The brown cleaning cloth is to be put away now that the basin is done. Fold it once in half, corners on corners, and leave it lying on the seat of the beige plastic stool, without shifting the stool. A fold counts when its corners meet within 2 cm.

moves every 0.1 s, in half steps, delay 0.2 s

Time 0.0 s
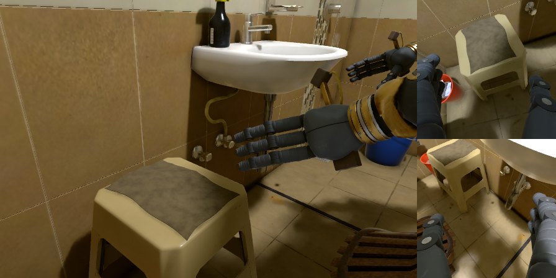C524 R626545477417555493487493599126t500425645i523574647m500574647r477574647e744468456 L528554360443560556581530551126t500576645i523426647m500426647r477426647e596473265

hold
Li500498499r500498499
Li500490495r500490495
Li500486493r500486493
Li500480489r500480489
Li500485491r500485491
Li500487491r500487491
Li500490492r500490492
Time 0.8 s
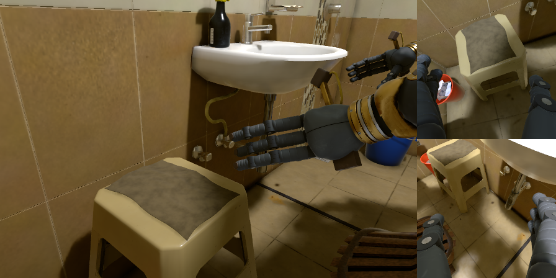C524 R626545477417555493487493599126t500425645i523574647m500574647r477574647e744468456 L528554360443560556581530551126t500576645i523409638m500426647r477409638e596473265

hold
Lt500499500m500501500
L498502503496504502500t500491500i500499499m500509500r500499499
L492506509490510508500t500488500m500512500
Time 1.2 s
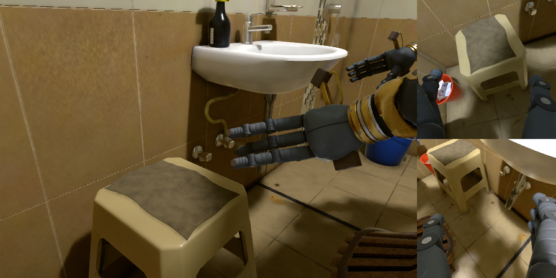C524 R626545477417555493487493599126t500425645i523574647m500574647r477574647e744468456 L528554360443560556581530551126t500576645i523398630m500426647r477398630e596473265

L487512513483516511500t500489500m500511500
L484514516479518513500t500491499m500511499
L482516517478520514500t500492500m500511500
L482516517478522514500t500493500m500511500
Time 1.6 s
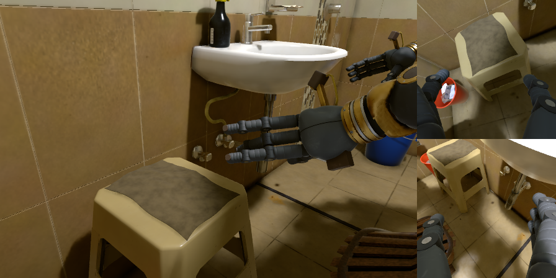C524 R626545477417555493487493599126t500425645i523574647m500574647r477574647e744469456 L525557363444562555583541538105t500563645i523398629m500440647r477398629e596477267

L483516518477522513500t500494500m500511500
L483516518476522515500t500493500m500505500
L481516518476522515500t500493499m500505500
L481514518477522516500t500492499m500502500
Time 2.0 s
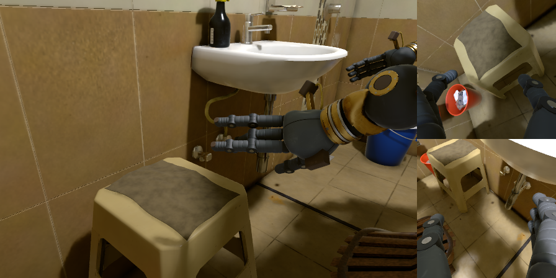C524 R626545477417555493487493599126t500425645i523574647m500574647r477574647e744469456 L522560366445565553582553519087t500557646i523398629m500452647r477398629e595484272

L483516518478522514500t500499500i500501501m500508500r500501501
L483516518477522513500t500487500i500505504m500526496r500505504
L481516518476522515500t500497500i500499500m500499500r500499500
L481516518476522515500t500496500i500499499m500499500r500499499
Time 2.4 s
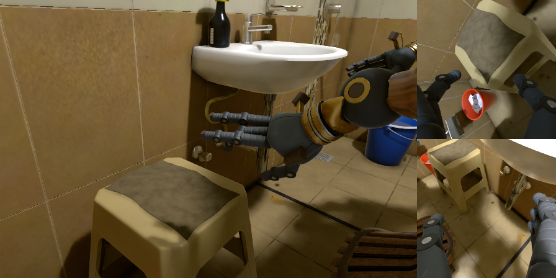C524 R626545477417555493487493599126t500425645i523574647m500574647r477574647e744469456 L517564370447568550576565493071t500550645i523399630m500461646r477399630e595490278

L483514518478522514500t500501499m500486501
L483516518478522514500t500501500
L483516518477522516500
L483514518478520514500
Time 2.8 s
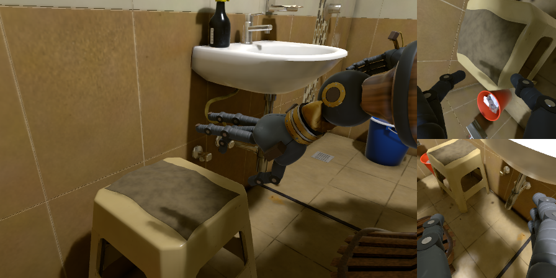C524 R626545477417555493487493599126t500425645i523574647m500574647r477574647e744469456 L513568374447571547565569469072t500546645i523398629m500457646r477398629e595497285

L487510513484514509500
L494504506492506504500
hold
hold
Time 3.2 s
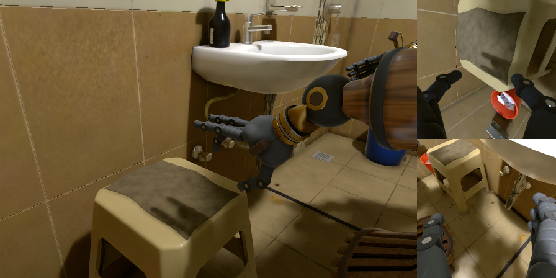C524 R626545477417555493487493599126t500425645i523574647m500574647r477574647e744469456 L510570377446572544556569455074t500547645i523398629m500455646r477398629e595500290

hold
R500504500 L500504500
R500514500e500516500 L500516500e498516499
R500530500e501528506 L500530500e497532498
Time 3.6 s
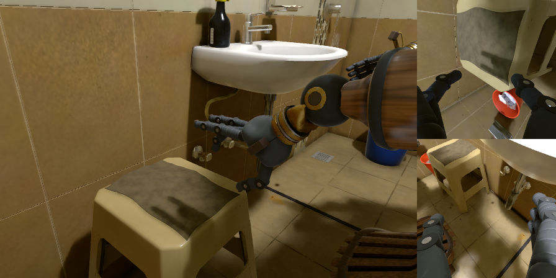C524 R626546477417555493487493599126t500425645i523574647m500574647r477574647e744469456 L510571377446572544556569454074t500547645i523398629m500455646r477398629e596501291

R500544500e500544500 L500542500e498542499
R500552500e497556486 L500552500e502546504
R500550500e497554486 L500552500e502544504
R500542500e499544497 L500542500e500540500
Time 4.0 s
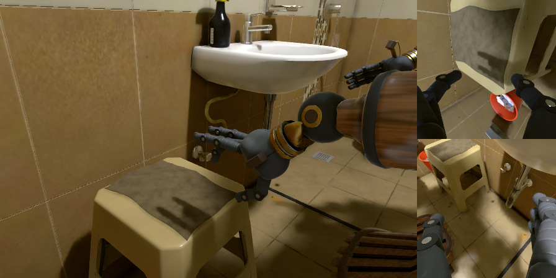C524 R626555477417555493487493599126t500425645i523574647m500574647r477574647e743479454 L510580377446572544556569454074t500547645i523398629m500455646r477398629e596509291

R500538500e501536503 L500536500e499540497
R500538500e501538503 L500538500e498540499
R501538498e502538501 L500540500e498540499
R501540498e500540500 L500540500e498540499
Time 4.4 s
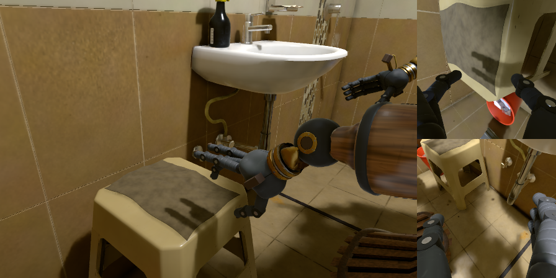C524 R626565477417555493487493599126t500425645i523574647m500574647r477574647e743488454 L510590377446572544556569454074t500547645i523398629m500455646r477398629e596518291

R500540500e501540503 L500538500e498540499
R500530500e503528517 L500530500e497538493
R500514500e503510517 L500516500e496522492
hold
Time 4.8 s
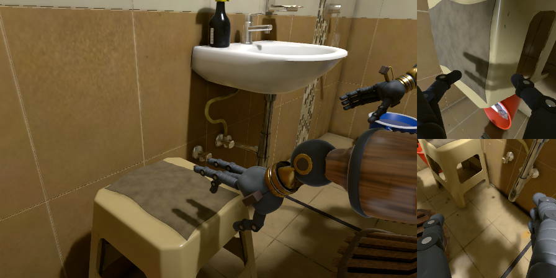C524 R626572476417555493487493599126t500425645i523574647m500574647r477574647e744496455 L510597377446572544556569454074t500547645i523398629m500455646r477398629e596527291

hold
hold
hold
L487518508498500499500
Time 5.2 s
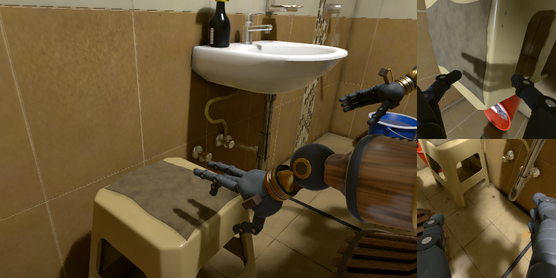C524 R626573476417555493487493599126t500425645i523574647m500574647r477574647e744496456 L510598377446572544556569454074t500547645i523398629m500455646r477398629e595528290

L476538518498502496500
L475544519496502495500
L481542514
L490534508
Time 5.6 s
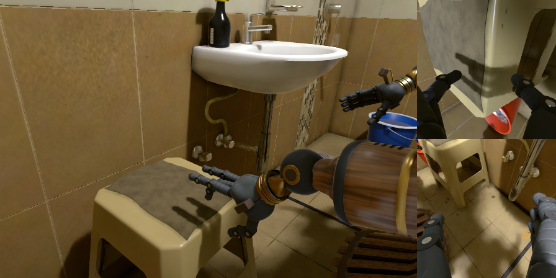C524 R626573477417555493487493599126t500425645i523574647m500574647r477574647e744496456 L506605380448574543557567453074t500547645i523398629m500455646r477398629e593532297

L495526504
L497514501
hold
hold
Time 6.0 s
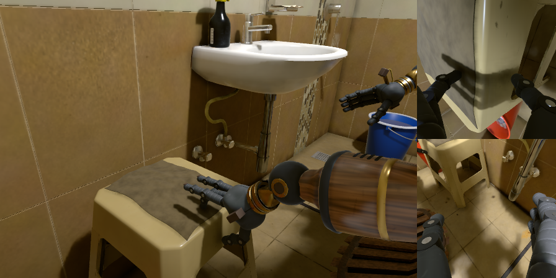C524 R626573476417555493487493599126t500425645i523574647m500574647r477574647e744496456 L505610381448574543557567452075t500547645i523398629m500454646r477398629e592534301

hold
L508502491m500501501
L515502481
L517502478
L516502477m500503500
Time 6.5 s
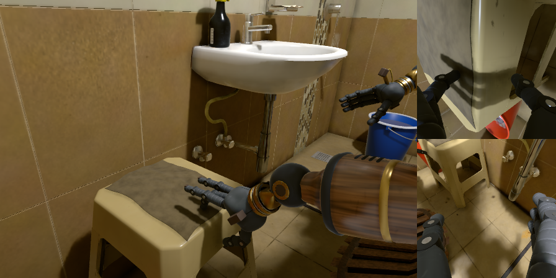C524 R626573477417555493487493599126t500425645i523574647m500574647r477574647e744496456 L507610378448574543557567452077t500547645i523398629m500452647r477398629e593533299

L514500478m500504500
L513500480m500505500
L508494488
L502484497m500505500
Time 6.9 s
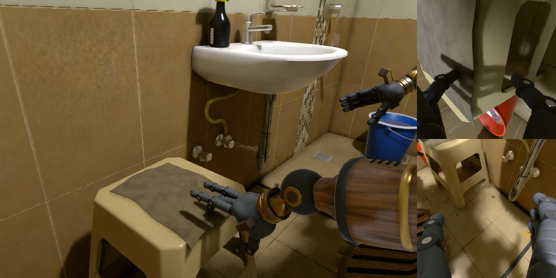C524 R626573477417555493487493599126t500425645i523574647m500574647r477574647e744496456 L510610374448574543557567452076t500547645i523398629m500453647r477398629e595531295

L494476501
L489474502m500499500
L492482502
hold
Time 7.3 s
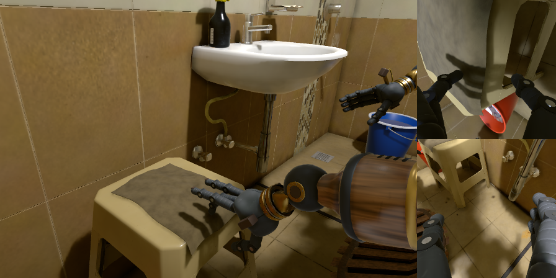C524 R626573477417555493487493599126t500425645i523574647m500574647r477574647e744496456 L509606374449574543557567452072t500547645i523398629m500457647r477398629e594529292

hold
hold
L497496501503500502500t500496500m500505500
L493494503504500505500
L487494506506500506500
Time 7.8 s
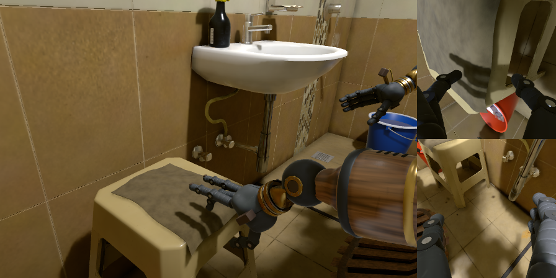C524 R626573477417555493487493599126t500425645i523574647m500574647r477574647e744496456 L508605374448574543557568453073t500547645i523398629m500456647r477398629e593529291

L483494508507500507500t500496500m500505500
L483496508506500509500t500496500m500505500
L486498507504500508500t500496500m500505500
L488496507506500506500t500495500m500505500
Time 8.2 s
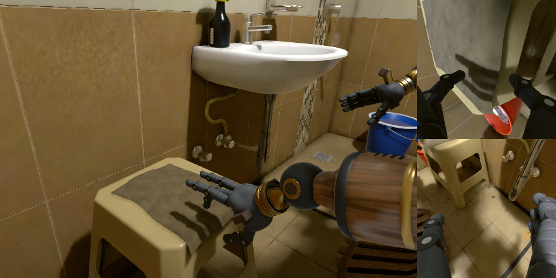C524 R626573476417555493487493599126t500425645i523574647m500574647r477574647e744496456 L505604376444568547552573456062t500542645i523398629m500463647r477398629e592529292

L492494504506500506500t500495500m500505500
L496494502504500505500t500495500m500505500
L500492500t500495500m500505500
L501490498t500495500m500505500
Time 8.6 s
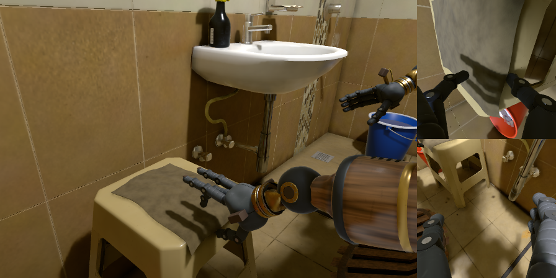C524 R626573476417555493487493599126t500425645i523574647m500574647r477574647e744496456 L503603377441565549550576458053t500538645i523398629m500467647r477398629e592530293

L501490498t500495500m500506500
L501492498t500495500m500506500
L501494498t500494500m500506500
L502498497t500494500m500506500
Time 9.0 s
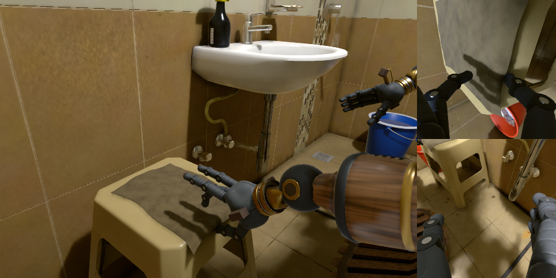C524 R626573477417555493487493599126t500425645i523574647m500574647r477574647e744496456 L503601376441564549549576459040t500532645i523398629m500474647r477398629e592529291

L504502498t500494500m500506500
L504504498t500494500m500506500
L502504497t500494500m500506500
L502504497t500494500m500506500
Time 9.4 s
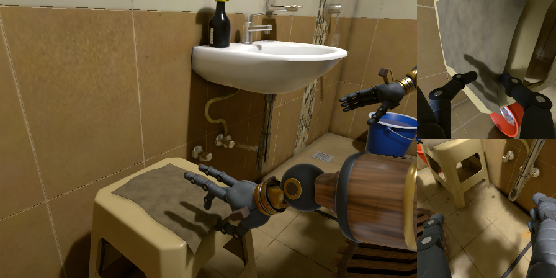C524 R626573477417555493487493599126t500425645i523574647m500574647r477574647e744496456 L504601376441564549549576459028t500527645i523398629m500480647r477398629e593528291

L504502498t500494500m500506500
L504502498t500494500m500506500
L504502498t500494500m500506500
L502504497t500494500m500506500
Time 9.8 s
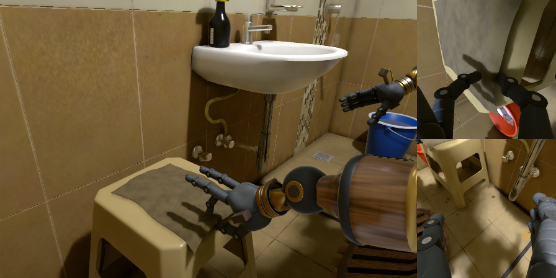C524 R626573477417555493487493599126t500425645i523574647m500574647r477574647e744496456 L505602375441564549549576459014t500519645i523398629m500488647r477398629e593528291

L502504497t500494500m500506500
Lt500494500m500506500
L504502498t500494500m500506500
Lt500494499m500507499
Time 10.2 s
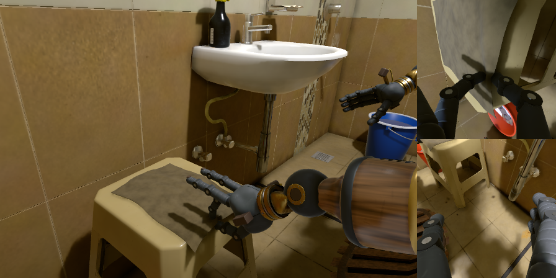C524 R626573476417555493487493599126t500425645i523574647m500574647r477574647e744496456 L505602375441564549549576459003t500514645i523398629m500493647r477398629e593528291

Lt500494499
Lt500493499
Lt500491496i500501501m500514493r500501501
Lt500479489i500505504m500532480r500505504
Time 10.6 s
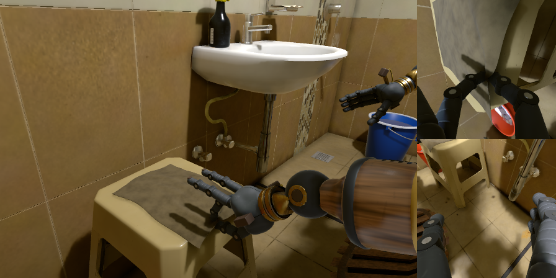C524 R626573477417555493487493599126t500425645i523574647m500574647r477574647e744496456 L506603375441564549549576459000t500511646i523398630m500495648r477398630e594528291

Lt500468480i500506505m500546463r500506505
Lt500466477i500506505m500548458r500506505
Li500506505r500506505
Li500506505r500506505
Li500507505r500507505
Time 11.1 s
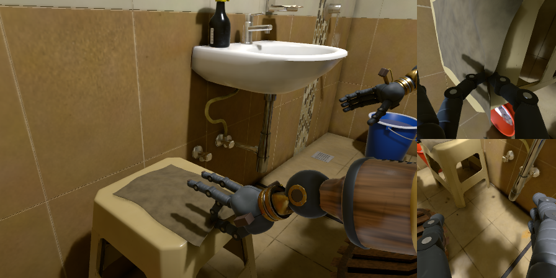C524 R626573477417555493487493599126t500425645i523574647m500574647r477574647e744496456 L506603375441564549549576459000t500511645i523405636m500496648r477405636e594528291

Li500507504r500507504
Lr500504503
Li500505503r500505503
Li500507504r500506503
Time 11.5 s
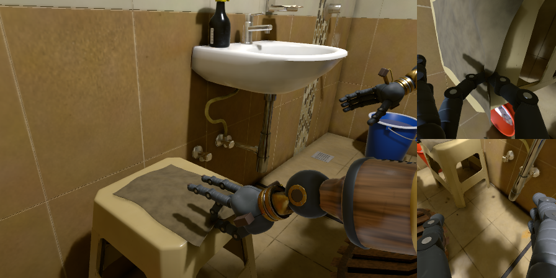C524 R626573477417555493487493599126t500425645i523574647m500574647r477574647e744496456 L506603375441564549549576459000t500510645i523413640m500496647r477411640e594528291

Li500507504r500502501
Li500504502r500502501
Li500503501r500503501
Lr500503501
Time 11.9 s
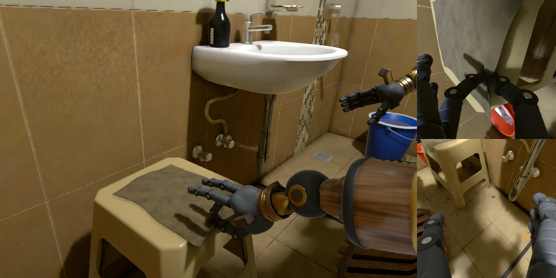C524 R626573477417555493487493599126t500425645i523574647m500574647r477574647e744496456 L506603375441564549549576459000t500510645i523421644m500496647r477419644e594528291

Li500502501r500503501
Li500502501r500504501
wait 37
L492490504495500489500
L485482512490500479500
L480476515486500474500
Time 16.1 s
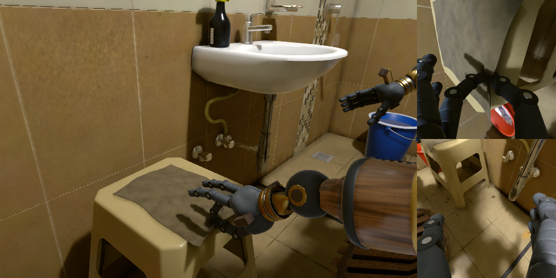C524 R626573476417555493487493599126t500425645i523574647m500574647r477574647e744496456 L505602375443567548552574458000t500510645i523422645m500496648r477423645e592528290

L480474515484502470500
L476470518486502467500
L470470523488502468500
L460472531488502471500
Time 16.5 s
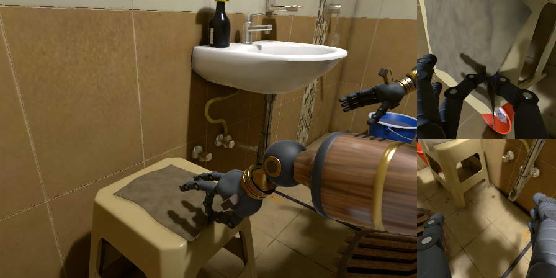C524 R626573477417555493487493599126t500425645i523574647m500574647r477574647e744496456 L501597378460582541566557451000t500510645i523422645m500496647r477423645e579528292

L451478537492504473500
L443490546495502482500
L439502551496502492500
L445506550496502495500
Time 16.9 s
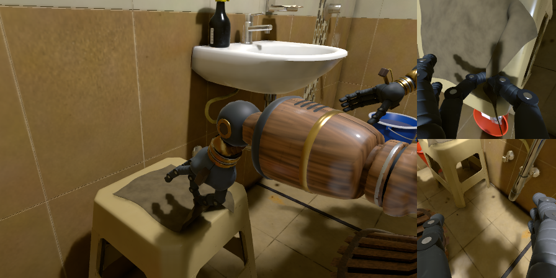C524 R626573477417555493487493599126t500425645i523574647m500574647r477574647e744496456 L492593385476590536573541446000t500510645i523422645m500496647r477423645e564532304

L453504541496500495500t500468479
L473502523
L491500506
hold
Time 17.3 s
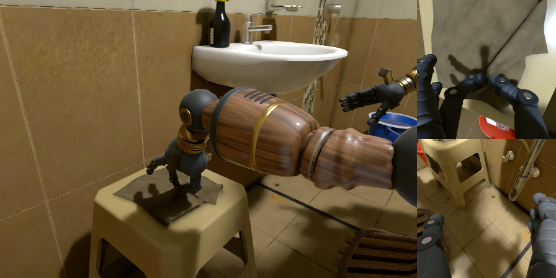C524 R626573477417555493487493599126t500425645i523574647m500574647r477574647e744496456 L481594395480592534575537445000t500510645i523422645m500496647r477423645e557535319

hold
hold
hold
L503500499499500502500
